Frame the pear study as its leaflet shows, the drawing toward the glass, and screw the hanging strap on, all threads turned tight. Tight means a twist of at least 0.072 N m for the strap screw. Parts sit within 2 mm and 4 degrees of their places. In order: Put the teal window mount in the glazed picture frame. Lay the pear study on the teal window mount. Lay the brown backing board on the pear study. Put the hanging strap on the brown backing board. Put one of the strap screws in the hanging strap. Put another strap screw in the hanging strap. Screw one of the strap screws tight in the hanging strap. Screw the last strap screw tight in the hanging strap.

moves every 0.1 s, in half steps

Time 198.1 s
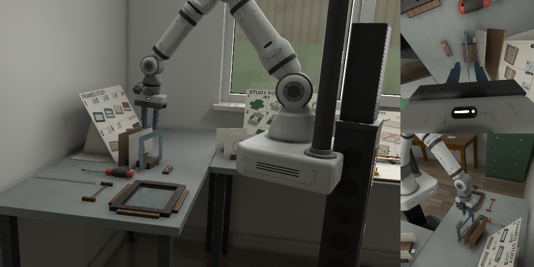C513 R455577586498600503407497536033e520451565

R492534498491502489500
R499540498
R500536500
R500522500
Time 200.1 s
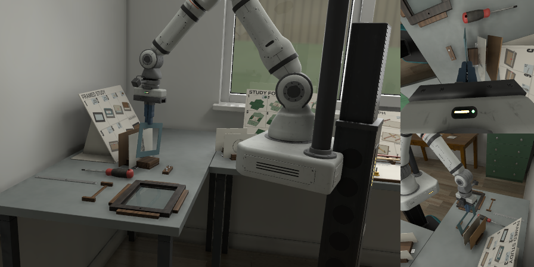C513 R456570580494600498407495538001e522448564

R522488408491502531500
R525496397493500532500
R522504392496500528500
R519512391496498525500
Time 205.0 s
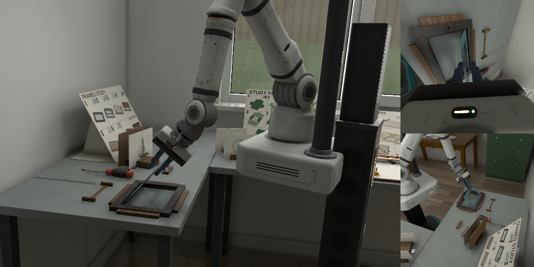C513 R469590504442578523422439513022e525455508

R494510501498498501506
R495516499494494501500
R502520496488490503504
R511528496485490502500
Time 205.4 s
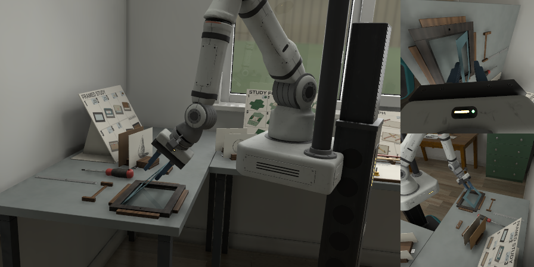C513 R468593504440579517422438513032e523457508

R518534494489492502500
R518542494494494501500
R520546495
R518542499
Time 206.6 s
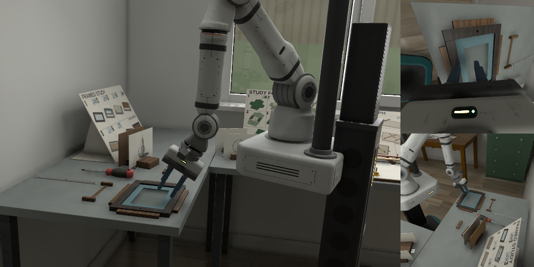C513 R479604501455589502412455519032e518460509

R473472502475504473500
R466472506481502472500
R465472507489500474500
R472476503497496479500
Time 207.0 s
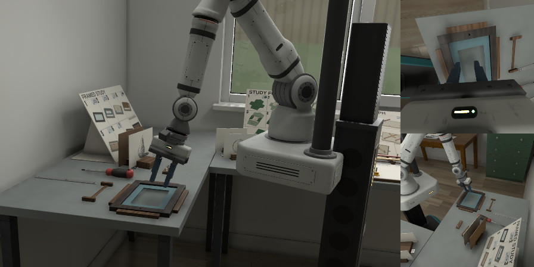C513 R473598502472596490406476525032e518455521

R476482503504494484500
R473482509512494486500
R469478514520492486500
R473480514518494491500
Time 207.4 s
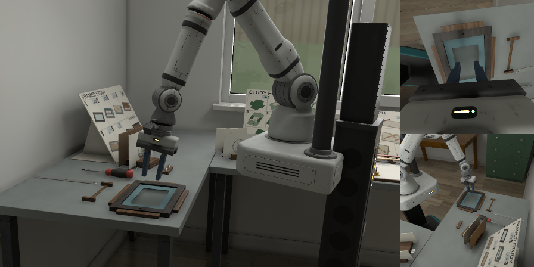C513 R467594504484599496403485519032e517455523

R482488509516496495500
R493494504
hold
hold
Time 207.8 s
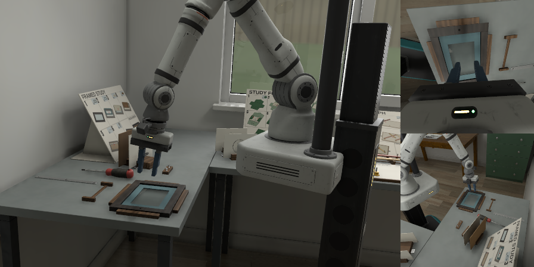C513 R464592505486599503402486516032e517455522

R496494521
R492488545499502503500
R490482573499504505500
R488478589500506507500
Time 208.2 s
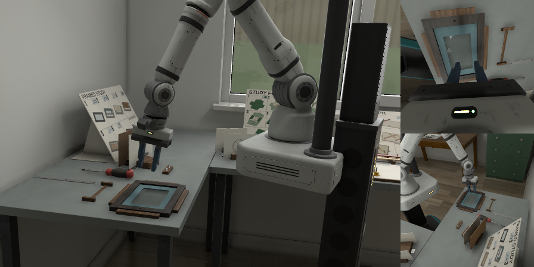C513 R463590514484599502403484518032e518453528

R485474600500508507500
R484474603501508509500
R485474604501510509500
R484472603502510511500
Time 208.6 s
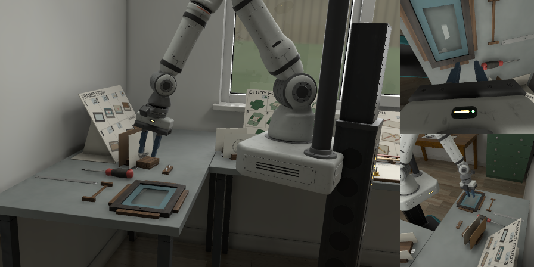C513 R460585535479598503405479524032e521448540

R483472604504508511500
R483472604504508511500
R484474605504508511500
R484474605505508513500
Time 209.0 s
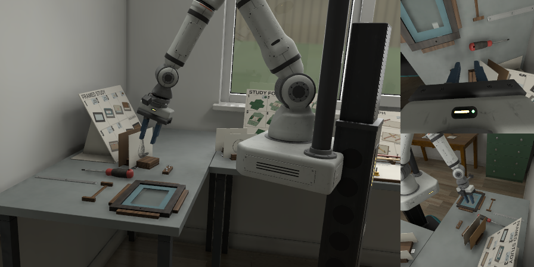C513 R457580554472596506408472528032e525446551

R482472606505508513500
R483472604505508513500
R485474600507508512500
R486476590509506511500
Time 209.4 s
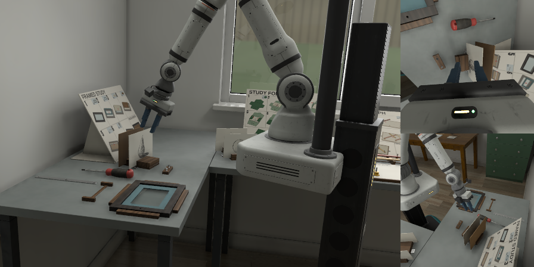C513 R454574578463592512414461532032e528444559

R487480568507504508500
R492486545503502505500
R496492521502502503500
R498496508
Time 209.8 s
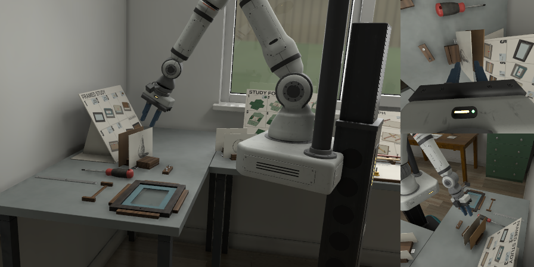C513 R452571589460590516416457533032e529444563

hold
hold
hold
R497502502500500493500
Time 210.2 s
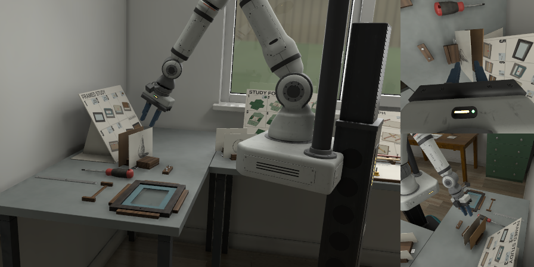C513 R452571589459590516416456533032e529444563

R490506503500500484500
R483512503497500476500
R480514505496502470500
R477514504492502467500
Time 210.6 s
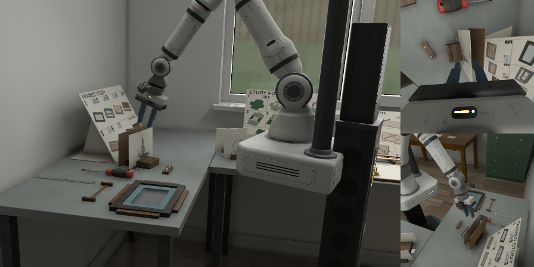C513 R449573590474595515411471534032e524448564

R478514502488502468500
R479514501484500470500
R482514501482500474500
R487524501484500481500
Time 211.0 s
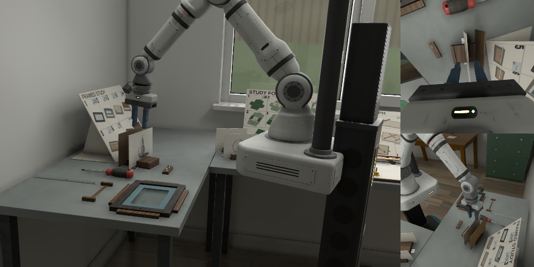C513 R445576590494600507407492536032e514456567

R493534500491500489500
R497538499
R499534498
R500522500
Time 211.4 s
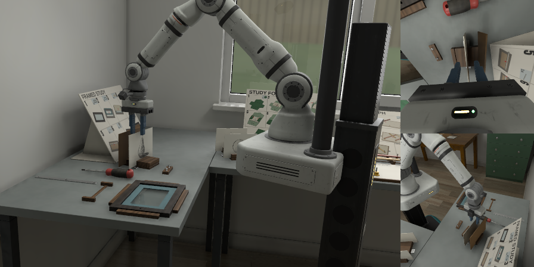C513 R444584590501600501407501536032e508462570

R500508500
hold
R502500499500500500468
hold
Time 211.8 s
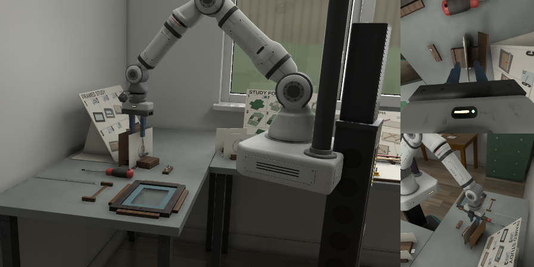C513 R444585590501600501407500536032e508462570

hold
hold
hold
hold
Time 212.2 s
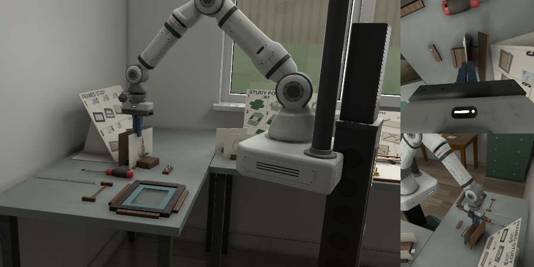C513 R444585590501600501407500536002e508462570

hold
hold
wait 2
R498474501
R500448500
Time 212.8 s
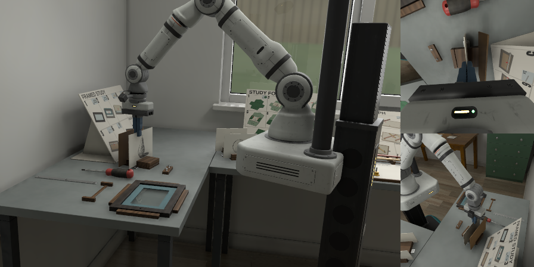C513 R444583590501600501407501536001e508462570

R506432499
R518436494499502503500
R543452482494508510500
R564472467489512521500
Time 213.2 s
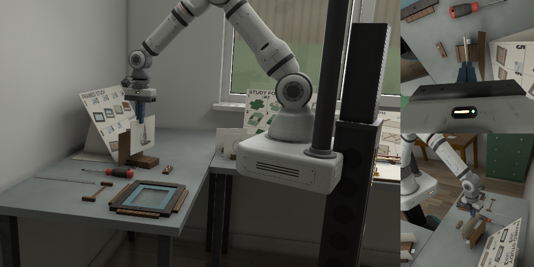C513 R448571589498600499408498539001e517453567

R576486448489514525500
R570494430492512526500
R549504410495506524500
R527510398497500523500
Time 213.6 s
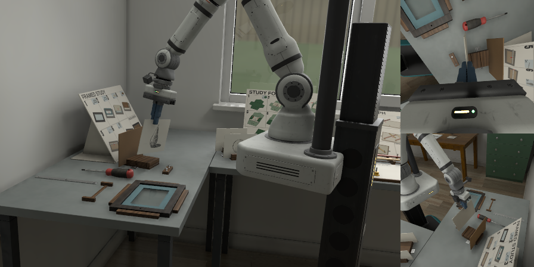C513 R461570574479598494413484546001e532442561

R514514391501496521500
R512516391505494520500
R513514392507492519500
R511514393509490518500
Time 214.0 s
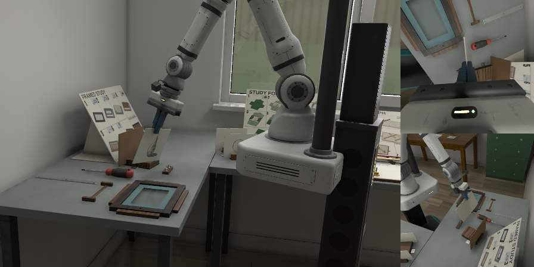C513 R464573552465594496414470542001e535440551

R509512402510488517500
R508512407512488516500
R508510404514488515500
R510510399516486516500
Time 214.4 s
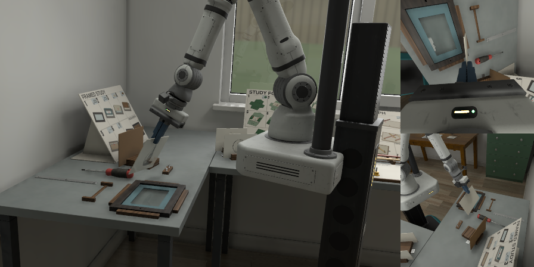C513 R466576531454589501416456531001e534441539

R509512394520484518500
R510514396521484520500
R507516410517488518500
R506520431514494515500
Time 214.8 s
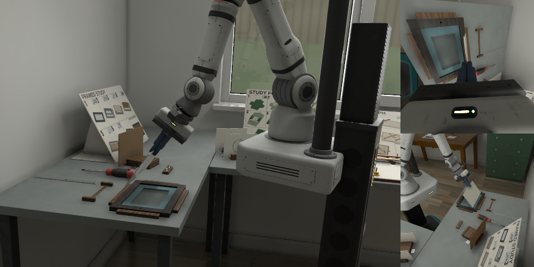C513 R468579510443581508420442515001e532445523

R503530461508498509500
R502538485
R501526497
hold
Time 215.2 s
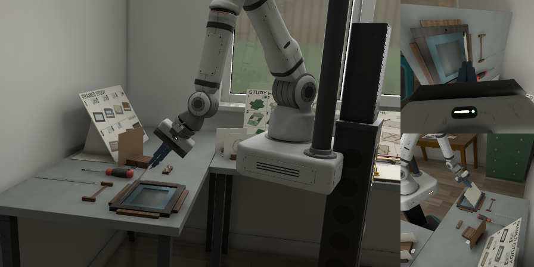C513 R468585505439579510422438513001e528451514

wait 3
R500500500
hold
hold
R499508498502502499500
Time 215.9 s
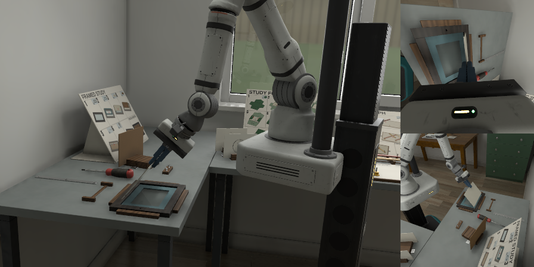C513 R468585505439579510422438513001e527451515

R499518498504502500500
R498522497504502500500
R501518497
R500510496
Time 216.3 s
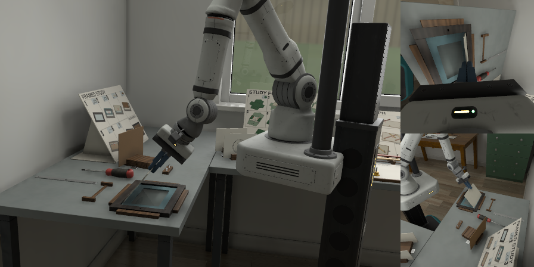C513 R468589504440579513422439512001e525454511

R499506494
hold
R500502500497498499500
R499502503496496500500
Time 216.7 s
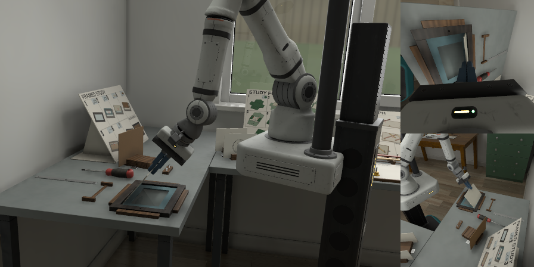C513 R468590504440579512422439513001e524455511

R499504505496496500531
R499502503
hold
hold
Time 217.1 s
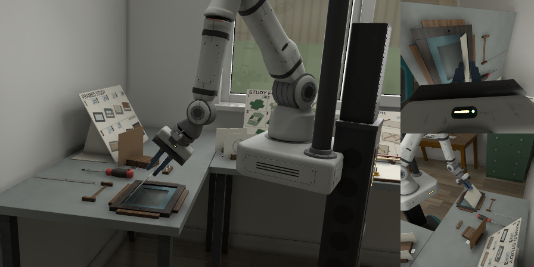C513 R468591505440579510422439512019e523455512

hold
hold
R502504499
R509520499
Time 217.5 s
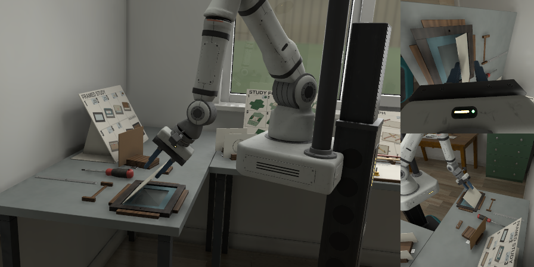C513 R468591505440579510422439512032e523455512

R516538500
R520548498
R521548497
R520544498
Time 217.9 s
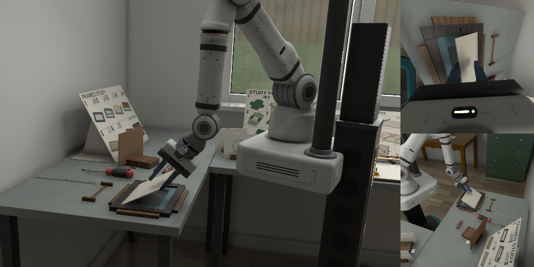C513 R471600504440579510422439512032e519462506

R517538497
R518528499500500496500
R521518497498500489500
R526506496495500484500
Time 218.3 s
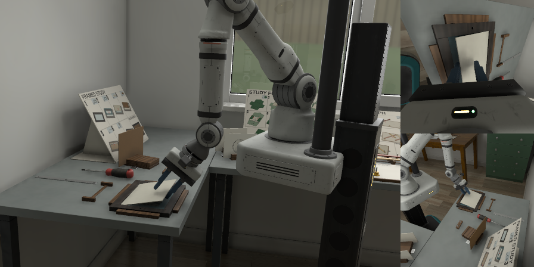C513 R476606503444582509419443513032e516466503

R526498494493500481500
R519490496488500479500
R507480496481502479500
R489474497475504478500
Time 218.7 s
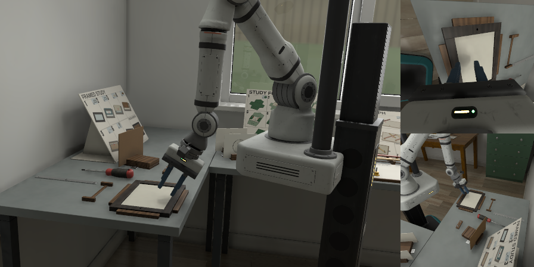C513 R479604502456590501412457519032e518460509

R476472498473504474500
R466472502481502472500
R463472504488500472500
R469474500496498477500
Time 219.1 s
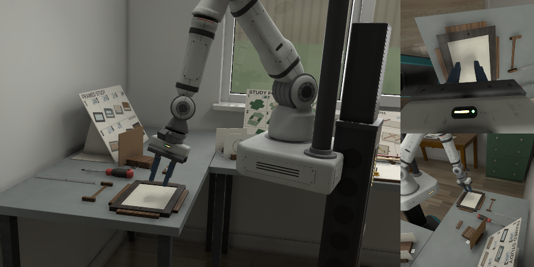C513 R472598503474596490406477524032e518455521

R474480504501496483500
R472480507512494486500
R469478511520492486500
R473480509519492489500
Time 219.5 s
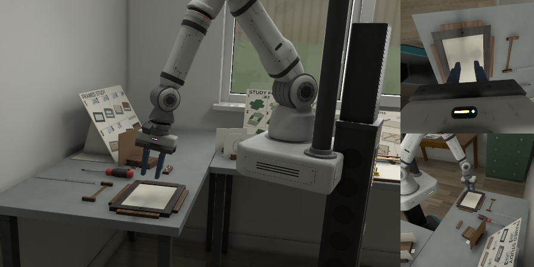C513 R466593505484599497403485518032e518454523

R481486507515494494500
R490494503
hold
hold
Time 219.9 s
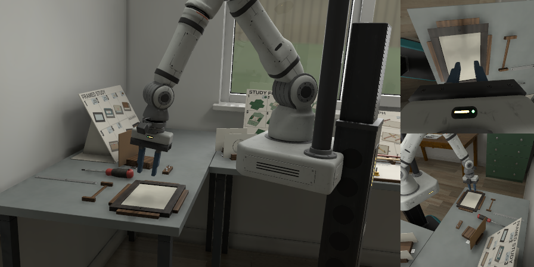C513 R464592505486599502402486516032e517455523

R495494524501502502500
R489488548499504503500
R482480576498506504500
R476478593499508505500
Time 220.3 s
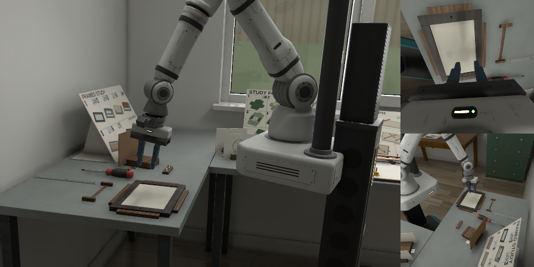C513 R462589517484599502403484519032e518453528

R473474602500510507500
R473474607501510509500
R471474608502510511500
R471474608502510511500
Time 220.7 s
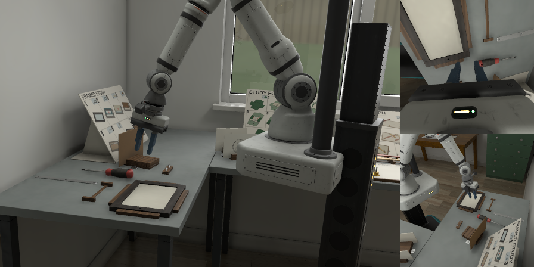C513 R456584539478598503406478526032e519450541

R471474608502508511500
R471472608503508512500
R471472608505508513500
R471474608507508512500
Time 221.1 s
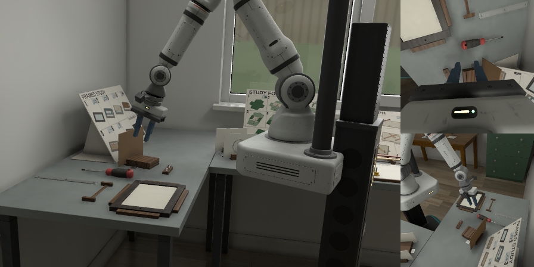C513 R450579562470595507410469531032e522448552

R469474609507506512500
R471472608507506512500
R473472602508506514500
R475476594507506512500
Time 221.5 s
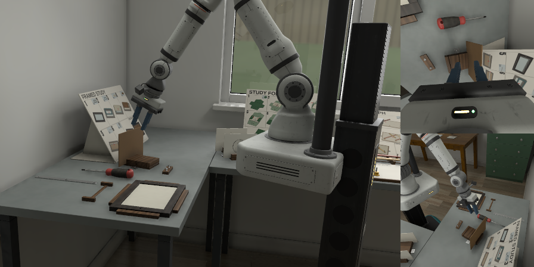C513 R445573584462592513414460533032e524447561

R482484571507504508500
R487488549506502506500
R494492522
R498496508
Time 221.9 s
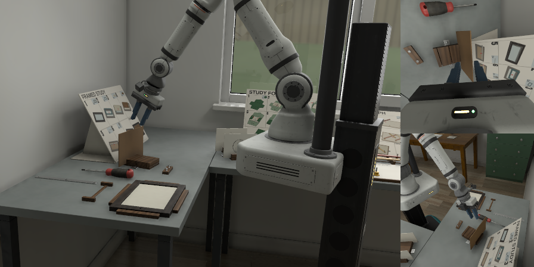C513 R443571593459590516416456532032e524448565

hold
hold
hold
R496504500499500494500
R489508502495500487500
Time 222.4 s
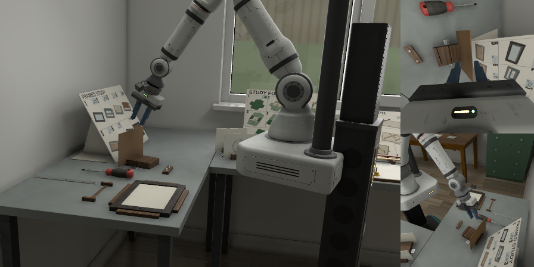C513 R442571593461591516415458533032e523448565

R483512503491500477500
R479514503490500471500
R476514503488500468500
R476514503488500468500
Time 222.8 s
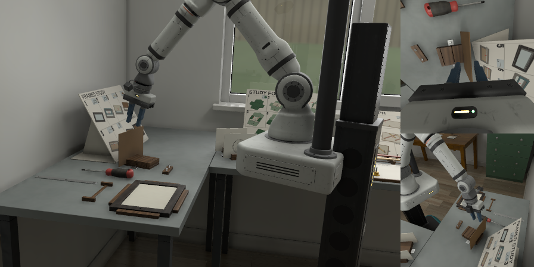C513 R438574593479597509409477535032e516454568

R479514503489500469500
R481516504488500472500
R488524503490500480500
R492534502496500489500
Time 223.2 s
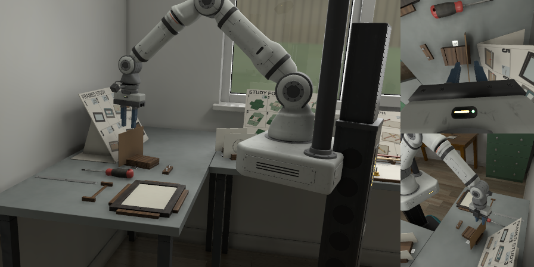C513 R434578594498600501407498536032e507464571

R497538499
R500536500
R500522500
hold
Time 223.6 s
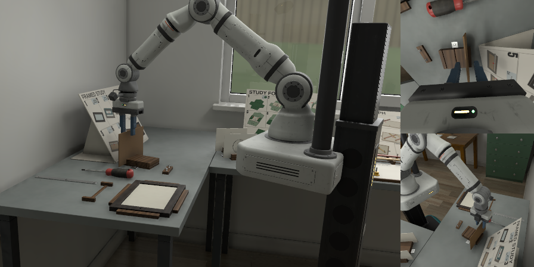C513 R434585594500600500407500536032e503468572

hold
R500498500500500500468
hold
hold
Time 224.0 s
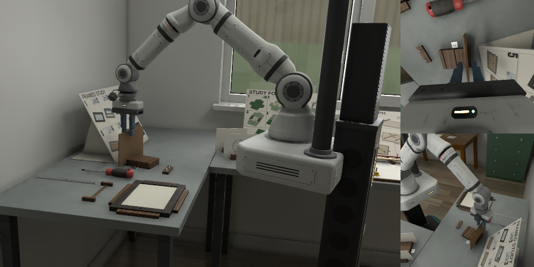C513 R434585594500600501407500536017e503468572

hold
hold
hold
hold
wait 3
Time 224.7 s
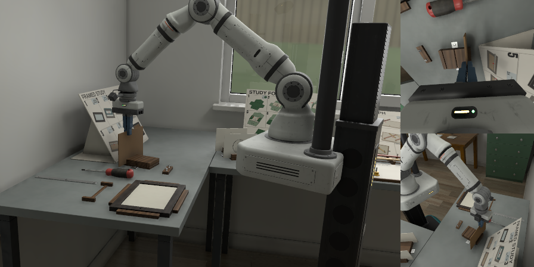C513 R434585594500600500407500536002e503468572

R500474500
R500448500
R500430500
R502430496
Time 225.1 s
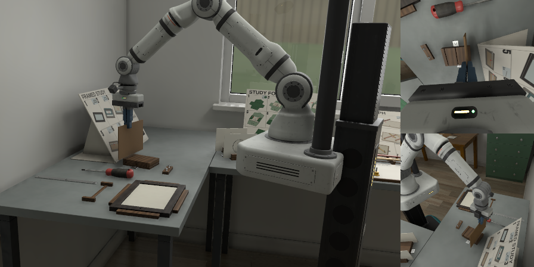C513 R434576594500600501407500536002e506464571

R506438483498500504500
R512450462494502510500
R523468433491502520500
R535482410488502526500
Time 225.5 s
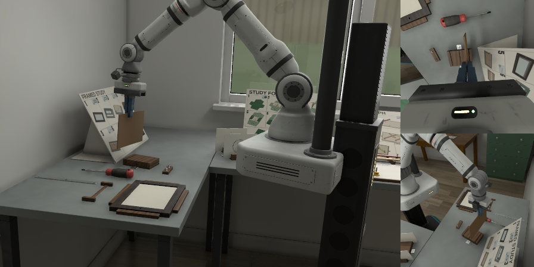C513 R436566587492600497407494537002e514455567

R539490398489502528500
R541492397490502527500
R539494398494502525500
R539496398496500525500
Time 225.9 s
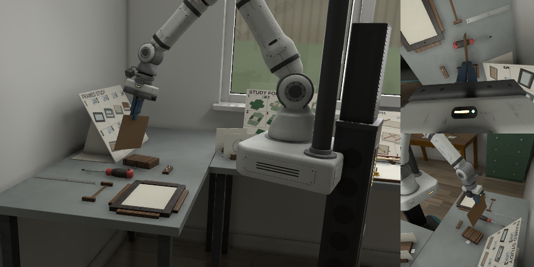C513 R444564565473596491411478539002e527445558

R541502397500498523500
R542508398503498521500
R541514401505498520500
R540518407507496516500
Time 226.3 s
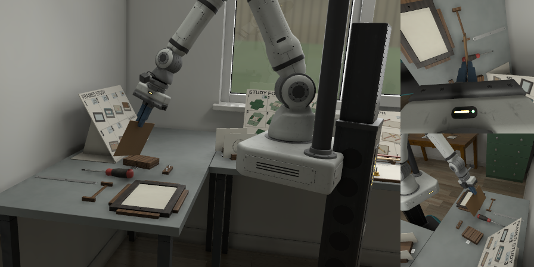C513 R451565546459591492414465538002e535440548

R534520417510494513500
R529520427511494510500
R530524426513494511500
R535526418518492510500
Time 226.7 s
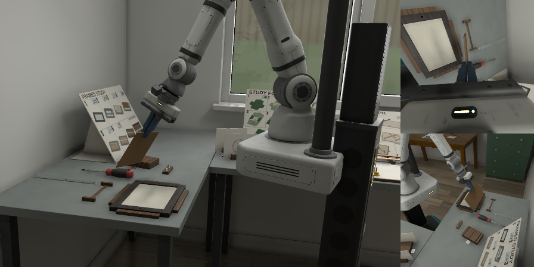C513 R459571527450586498417453531002e535440539

R537530410522488513500
R538532412523488514500
R532532425522490513500
R525532443518494510500
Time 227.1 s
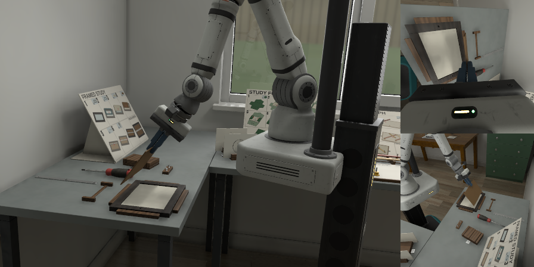C513 R466577509442581507421441516002e533445523

R514538468
R505540488504498502500
R499526498
hold
